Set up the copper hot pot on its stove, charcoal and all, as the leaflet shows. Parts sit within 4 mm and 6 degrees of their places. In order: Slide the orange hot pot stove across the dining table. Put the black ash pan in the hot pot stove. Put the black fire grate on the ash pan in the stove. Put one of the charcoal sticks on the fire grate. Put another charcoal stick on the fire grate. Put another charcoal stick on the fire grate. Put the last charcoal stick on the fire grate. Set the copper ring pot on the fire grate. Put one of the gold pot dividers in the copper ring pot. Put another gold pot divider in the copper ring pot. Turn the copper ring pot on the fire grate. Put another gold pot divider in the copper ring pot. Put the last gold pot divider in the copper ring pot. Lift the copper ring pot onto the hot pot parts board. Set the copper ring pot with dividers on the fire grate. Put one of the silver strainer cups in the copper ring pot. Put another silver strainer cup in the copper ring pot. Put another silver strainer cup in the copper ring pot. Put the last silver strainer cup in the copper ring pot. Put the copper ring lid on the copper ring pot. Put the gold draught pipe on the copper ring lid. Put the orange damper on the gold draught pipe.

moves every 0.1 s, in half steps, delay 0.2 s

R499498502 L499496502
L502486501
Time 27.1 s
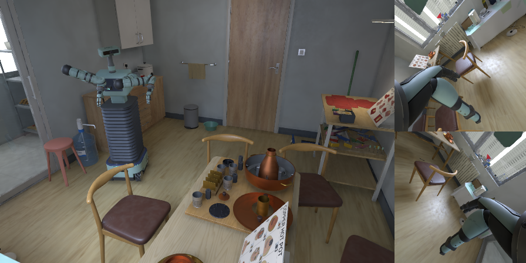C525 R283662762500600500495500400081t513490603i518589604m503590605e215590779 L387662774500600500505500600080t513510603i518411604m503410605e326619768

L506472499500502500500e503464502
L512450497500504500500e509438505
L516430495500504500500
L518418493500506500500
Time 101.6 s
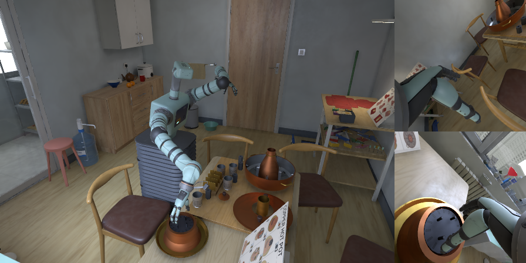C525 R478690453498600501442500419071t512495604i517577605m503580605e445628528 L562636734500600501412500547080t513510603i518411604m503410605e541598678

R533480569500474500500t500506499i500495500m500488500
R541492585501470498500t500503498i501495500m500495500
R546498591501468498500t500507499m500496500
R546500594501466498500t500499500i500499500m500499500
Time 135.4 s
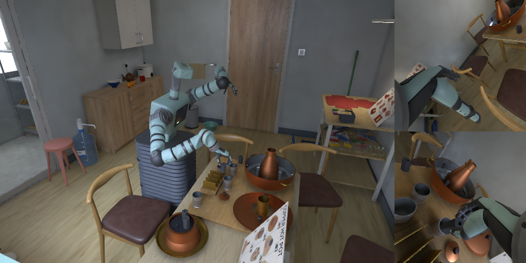C525 R527680532500600501599500485022t513522604i518557605m503557605e435665532 L562636735500600501412500547080t513510603i518411604m503410605e541598678

R433486410499526502500e446484498
R433486410499526502500
R432486412499526502500
R432484412499526502500
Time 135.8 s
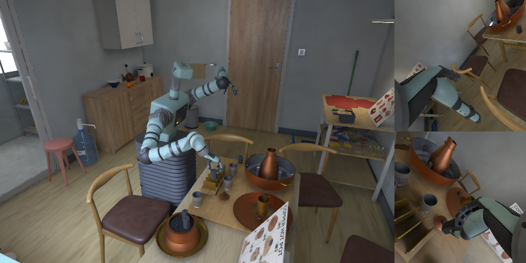C525 R512678512500600501594500466022t513522604i518557605m503557605e423661532 L562636735500600501412500547080t513510603i518411604m503410605e541598678

R432484412499526502500e475492503
R433484410499526502500
R433486410499526502500
R430486410497526500500
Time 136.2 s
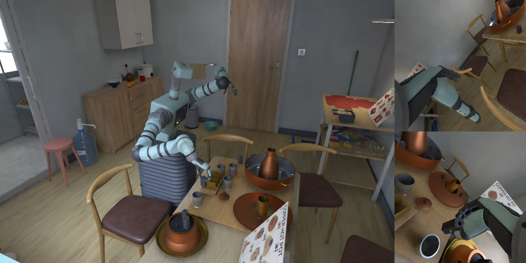C525 R498675492500600501586500449022t513522604i518557605m503557605e416658532 L562636735500600501412500547080t513510603i518411604m503410605e541598678

R430486410497526500500
R432486412499526502500
R433486413499526502500e512486494
R437492421498524503500
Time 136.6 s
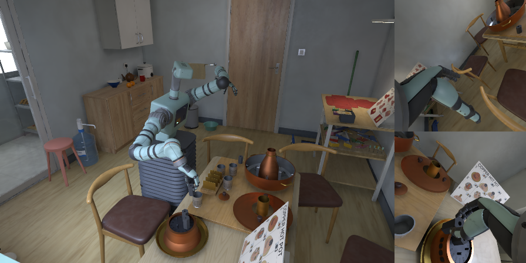C525 R485672474501600501576500436022t513522604i518557605m503557605e414654532 L562636735500600501412500547080t513510603i518411604m503410605e541598678

R447504434498520503500
R465532457497514500500
R479556478497508500500
R489558491
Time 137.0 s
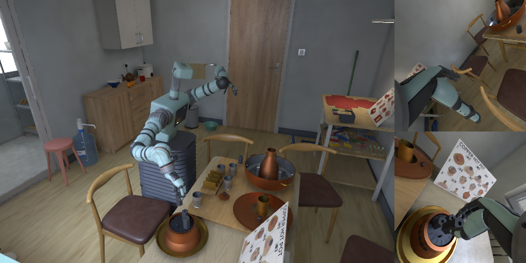C525 R473674458501600501565500424022t513522604i518557605m503557605e416653531 L562636735500600501412500547080t513510603i518411604m503410605e541598678

R496548499t500511497i500494499m500495498
R498526503t499509498i500495500
Ri500495499
hold
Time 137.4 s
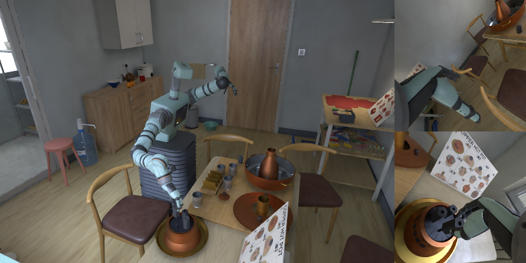C525 R472685456500600500564500423022t513522604i518557605m503557605e416659532 L562636734500600501412500547080t513510603i518411604m503410605e541598678

Rt500509498
hold
hold
R499496504
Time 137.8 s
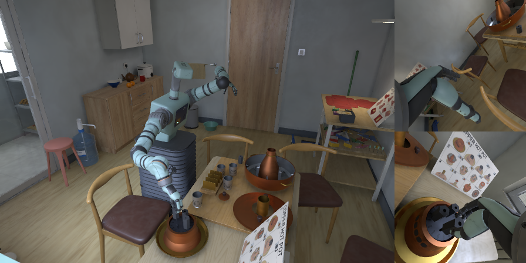C525 R472685456500600500564500423022t512522605i518557605m503557605e416659532 L562636735500600501412500547080t513510603i518411604m503410605e541598678

R501494506
hold
hold
hold
R501504506502494501500
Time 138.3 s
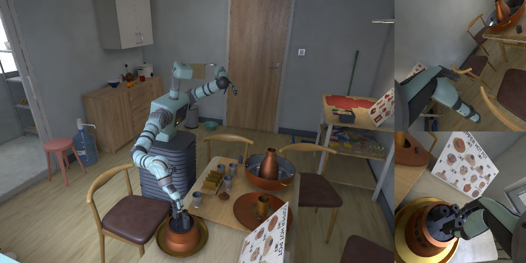C525 R472685457500600500564500423022t512522605i518557605m503557605e416659532 L562636735500600501412500547080t513510603i518411604m503410605e541598678

R502514507500488503500
R502520504
R500524503
R498522503
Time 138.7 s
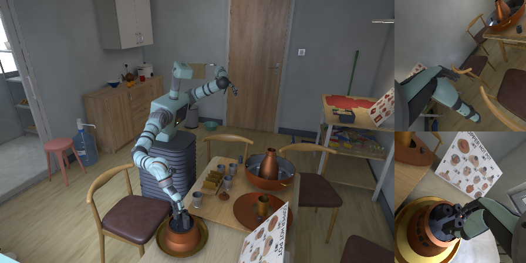C525 R472688457499600500568501426022t512522605i518557605m503557605e417660533 L562636735500600501412500547080t513510603i518411604m503410605e541598678

R498518503
R498508503
R499500504500498500500
Rt501511497i499495499
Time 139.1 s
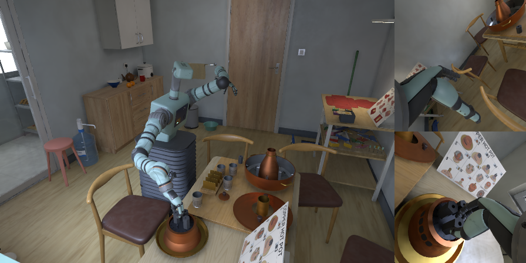C525 R472693457499600500568501426022t512522605i518557605m503557605e417662533 L562636735500600501412500547080t513510603i518411604m503410605e541598678

R499498502t501512497i499494499m501495499
Rt502513496
Rt501510498i499495499m501496499
Rt500503499i500499499m500498499
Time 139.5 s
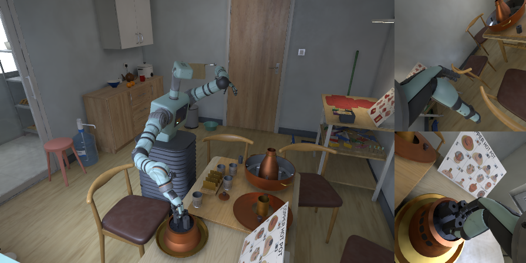C525 R472693457499600500568501427021t513523604i518556605m503557605e417662533 L562636735500600501412500547080t513510603i518411604m503410605e541598678

Rt499499500i500501500m499500500
Rt499498500i500502500m499501500
Rt499498500i500502500m500502500
Rt500497500i500503500m500503500
Rt500493500i500506500m500506500
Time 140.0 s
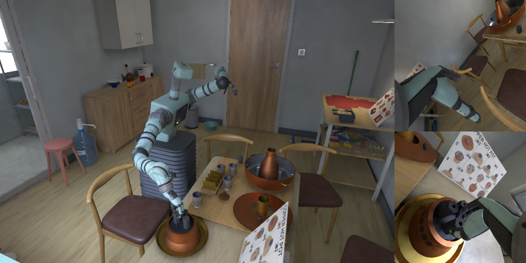C525 R472693457499600500568501427025t512521604i518558605m503558605e417662533 L562636734500600501412500547080t513510603i518411604m503410605e541598678

Rm500505500
hold
Rm501501500
hold
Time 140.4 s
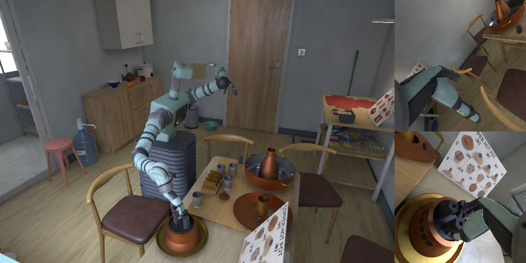C525 R472693457499600500568501427037t512514604i518564605m503564605e417662533 L562636735500600501412500547080t513510603i518411604m503410605e541598678

hold
R500492503i500501500
R500474503
R499454504
R503438510
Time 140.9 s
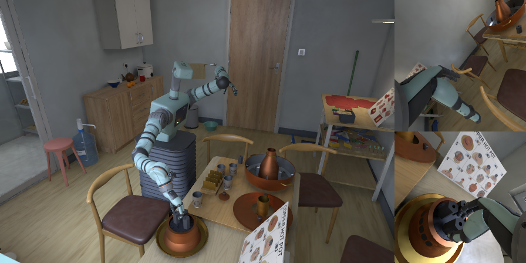C525 R472691457499600501568501427038t512514604i518565605m504564605e417661533 L562636734500600501412500547080t513510603i518411604m503410605e541598678

R510434520500498500500
R524454541500494500500
R538478565500490500500
R550494582501486498500e488518509
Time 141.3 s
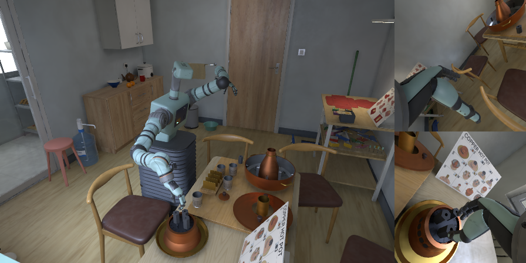C525 R475680461498600500570501428038t512514604i518565605m504564605e415657532 L562636735500600501412500547080t513510603i518411604m503410605e541598678

R557502590501484498500e494520508
R557504593501484498500e496516505
R558504595503484500500e500512503
R560504595503484500500e510508500
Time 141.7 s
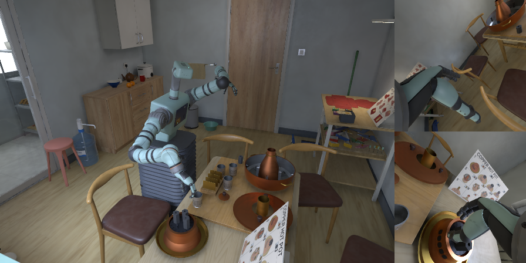C525 R487680480499600499577501436038t512514604i518565605m504564605e412660534 L562636735500600501412500547080t513510603i518411604m503410605e541598678

R559504594501484498500e514506498
R558504595501484498500e518504496
R559506594501484498500e526506495
R559504594501484498500e535508494
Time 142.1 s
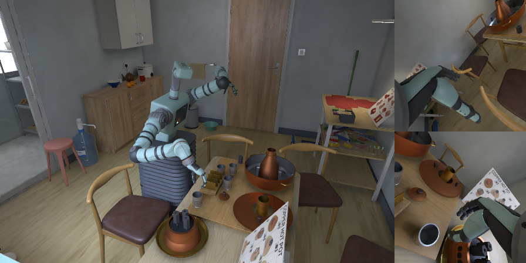C525 R500682500498600499584501445038t512514604i518565605m504564605e414661533 L562636735500600501412500547080t513510603i518411604m503410605e541598678

R559504594503484500500e541508493
R560504595503482500500e548510494
R560502595501482498500e555514497
R559502594501484498500e561518499
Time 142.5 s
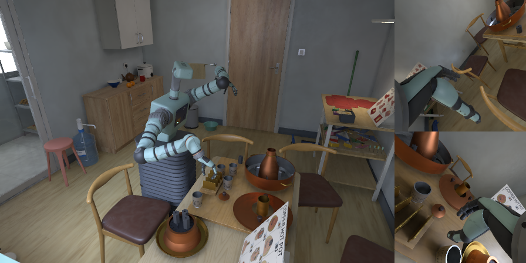C525 R513683520498600499590501456038t512514604i518565605m504564605e423662532 L562636735500600501412500547080t513510603i518411604m503410605e541598678

R559504594501484498500
R559504594501484498500
R559504594501484498500
R559504594501484498500e581528520
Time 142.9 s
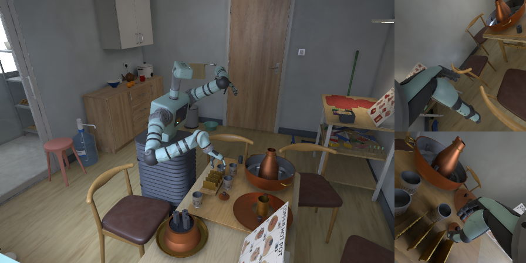C525 R527685540498600499594501467038t512514604i518565605m504564605e437665532 L562636735500600501412500547080t513510603i518411604m503410605e541598678

R559502594501484498500
R559502594501484498500
R559504594501484498500
R557504593501484498500
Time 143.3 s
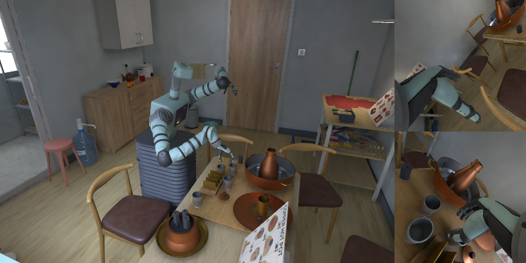C525 R540687560499600499598501478038t512514604i518565605m504564605e455669537 L563636735500600501412500547080t513510603i518411604m503410605e541598678

R557504593501484498500e580520547
R557504593501484498500e577520554
R557504593501484498500
R557504593501484498500
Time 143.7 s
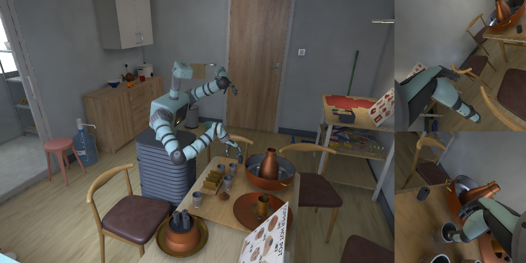C525 R553688581499600500600501490038t512514604i518565605m504564605e472673547 L563636735500600501412500547080t513510603i518411604m503410605e541598678

R555508589500484497500
R546520574500488497500
R534534557502490497500
R520538533
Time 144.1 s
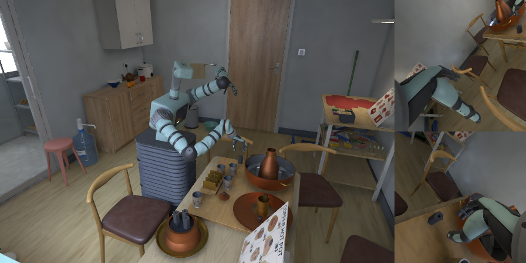C525 R566692601499600499600501502038t512514604i518565605m504564605e486673559 L563636735500600501412500547080t513510603i518411604m503410605e541598678

R507536513501498498500
R500522503
hold
R497498500
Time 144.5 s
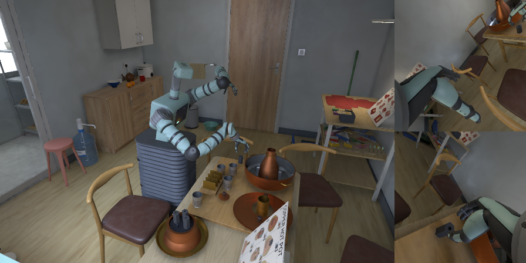C525 R568699604499600500600501504038t512514604i518565605m504564605e487677563 L563636735500600501412500547080t513510603i518411604m503410605e541598678

hold
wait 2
R497498498
hold
hold
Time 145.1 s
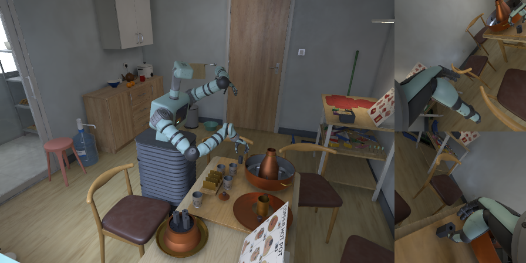C525 R568699604500600500600500504038t512514604i518565605m504564605e486677563 L563636735500600500412500547080t513510603i518411604m503410605e541598678

hold
R497506498
R495518496
R495526496
R497528498
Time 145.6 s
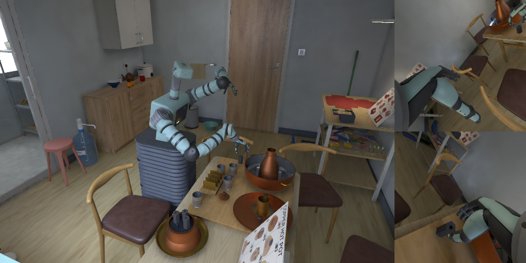C525 R568701604500600500600500504038t512514604i518565605m504564605e485678563 L563636735500600500412500547080t513510603i518411604m503410605e541598678

R498524499
R497518500
R499508502
hold
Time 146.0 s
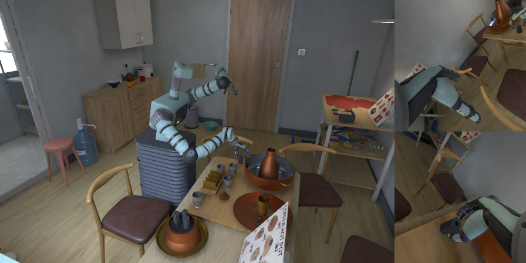C525 R568707603500600500600500504038t512514604i518565605m504564605e484681563 L563636735500600500412500547080t513510603i518411604m503410605e541598678

R497496500
hold
Rt500503500i500498500m500497500
Rt500505500i500496500m500495500
Rm500495500
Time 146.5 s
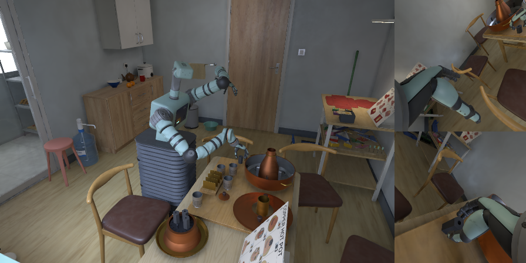C525 R568708603500600500600500504036t512515604i518564605m504563605e484681563 L563636735500600500412500547080t513510603i518411604m503410605e541598678

Rt500504500i500496500m500495500
Rt500504500i500496500m500495500
Rt500504500i500496500m500495500
Rt500504500i500496500m500499500
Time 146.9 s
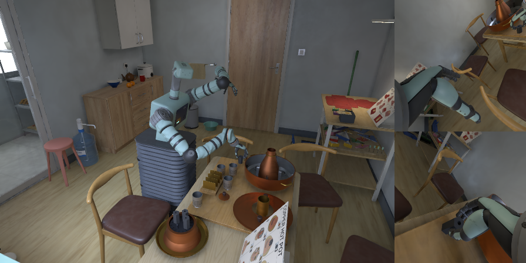C525 R568708603500600500600500504027t512519604i518559605m504557605e484681563 L563636735500600500412500547080t513510603i518411604m503410605e541598678

Rt500499500i500496500
Rt500502499i500501500m500498499
Rt501508498i500498499m500495498
Rt501514497i500495499
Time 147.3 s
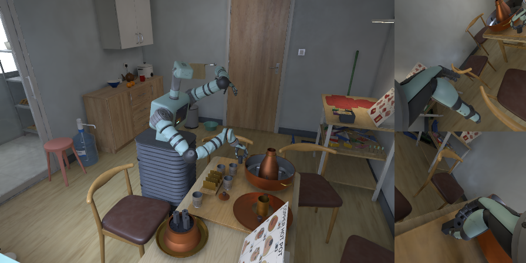C525 R568708603500600500600500504025t512519605i518557605m504557606e484681563 L563636735500600500412500547080t513510603i518411604m503410605e541598678

Rt501514497i500492498m500494498
hold
hold
R498476499
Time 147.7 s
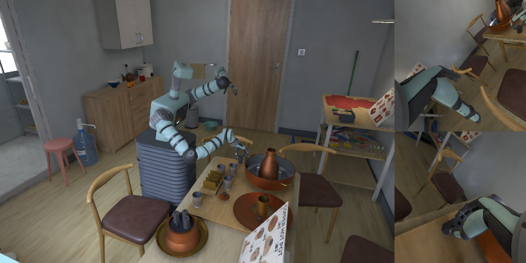C525 R568708603500600500600500504022t513522604i518557605m503556605e484681563 L563636735500600500412500547080t513510603i518411604m503410605e541598678

R494454495500502500500
R485442481500508500500
R477436462498514499500
R463442441500522500500
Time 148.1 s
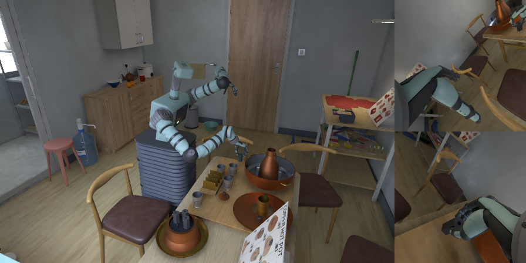C525 R567700601500600500600500501022t513522604i518557605m503556605e484678561 L563636735500600500412500547080t513510603i518411604m503410605e541598678

R450452421500528500500
R446458413500532500500
R444464409499532502500
R444474409499532502500
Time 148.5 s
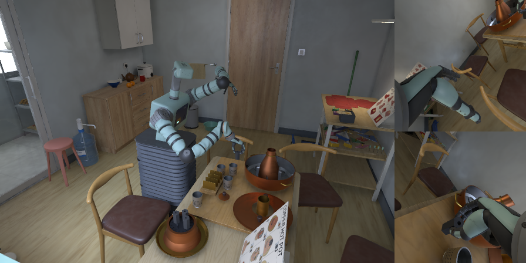C525 R557689586501600500598499482022t513522604i518557605m503556605e477674551 L563636735500600500412500547080t513510603i518411604m503410605e541598678

R443480407500534503500
R441484406500534503500e442486460
R442486405499534502500
R442486405499536502500
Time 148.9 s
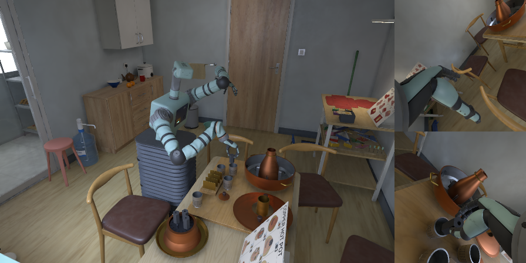C525 R545685565500600501591500458022t513522604i518557605m503556605e464670541 L563636735500600500412500547080t513510603i518411604m503410605e541598678

R441484406500536500500
R441486406500534500500
R441486406499534502500e442478480
R443484407499534502500e445478486
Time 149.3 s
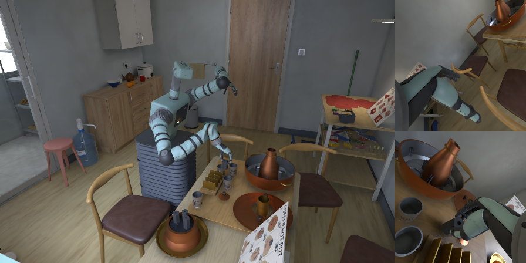C525 R531682542501600501575500434022t513522604i518557605m503556605e449665533 L562636735500600500412500547080t513510603i518411604m503410605e541598678

R443486407499534502500e447474487
R443486407499534502500e450474489
R443486407499534502500e456476491
R443484407499534502500e459476494
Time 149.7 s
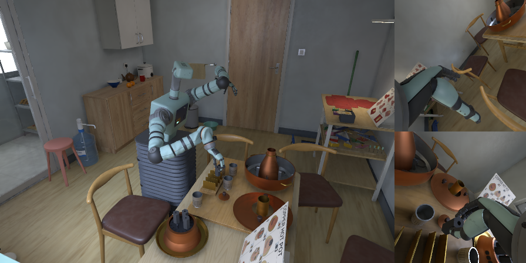C525 R519680521500600501555500417022t513522604i518557605m503556605e436659530 L562636735500600500412500547080t513510603i518411604m503410605e541598678

R441484409499534502500e465478496
R441484409497534500500e471480498
R441486409497534500500e478482498
R441486409499534502500e486484499
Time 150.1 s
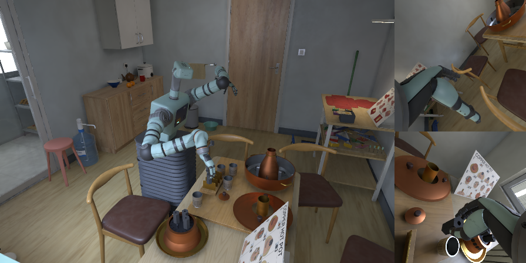C525 R507677500500600501533500405022t513522604i518557605m503556605e427654529 L562636735500600501412500547080t513510603i518411604m503410605e541598678

R441486409499536502500
R443484407497536500500
R443486407497534500500
R443484410499534502500
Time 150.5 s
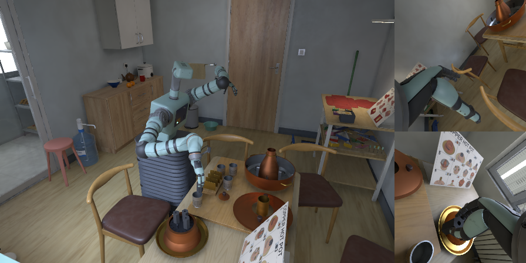C525 R494674479500600501507501400022t513522604i518557605m503556605e424650529 L562636735500600501412500547080t513510603i518411604m503410605e541598678

R443484410499534502500
R443484410497534500500
R445486411497532500500
R448494420497530500500
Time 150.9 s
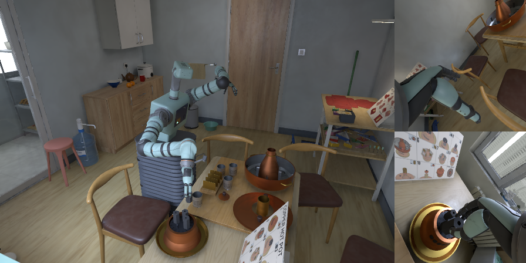C525 R482672459500600501481501402022t513522604i518557605m503556605e429647528 L562636734500600501412500547080t513510603i518411604m503410605e541598678

R457506434497526500500
R473532459496516502500
R486556482496508502500
R494558495
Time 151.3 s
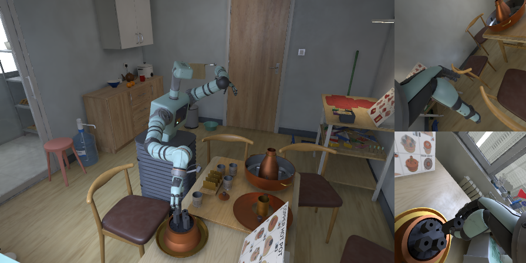C525 R474677446500600501466501406022t513522604i518557605m503556605e438645528 L563636734500600501412500547080t513510603i518411604m503410605e541598678

R497544500
R499522504
hold
hold
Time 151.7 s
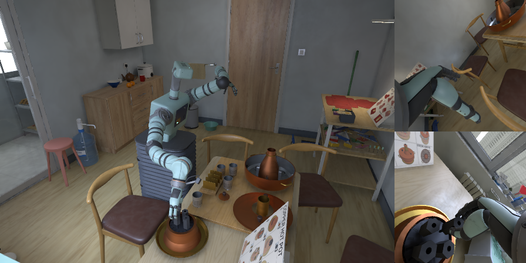C525 R473685445500600500465500406022t513522604i518557605m503556605e438649528 L562636734500600501412500547080t513510603i518411604m503410605e541598678

hold
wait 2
R499496504t499513497i499492498m501495499
R499494507
hold
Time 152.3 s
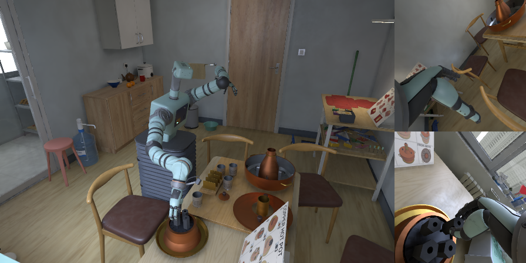C525 R474685446500600500465500406022t512522604i518556605m504556606e437650528 L562636734500600501412500547080t513510603i518411604m503410605e541598678

R499496504
hold
Rt502513497
R498500503
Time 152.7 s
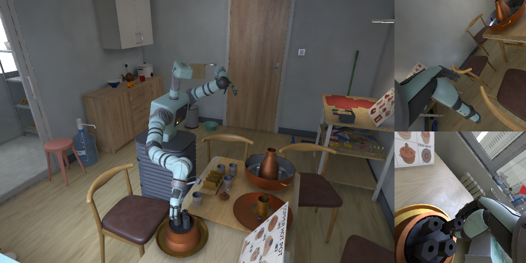C525 R474685446500600500465500406022t511522604i518556605m504557606e437650528 L562636735500600501412500547080t513510603i518411604m503410605e541598678

R498510503502500501500
R498518503
R498520503
R498520503
